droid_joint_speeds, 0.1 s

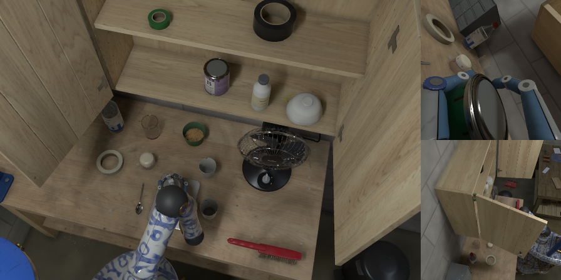R joints 1 47 -13 138 120 99 -119, 494 127 140, 64 77 -2, 68 -55 49, 37, tips 0 -39 144, 10 6 139, -26 15 143. Torso joints 582. Camera 32 -299 1616, 41 21 -89, 44 -90 -1

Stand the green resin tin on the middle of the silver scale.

[0.01, 0.02, 0.00, -0.01, 0.00, 0.01, -0.01, 0.84, 0.000, 0.000, 0.000, 0.000, 0.000, 0.000, 0.000, 0.000, 0.000, 0.000]
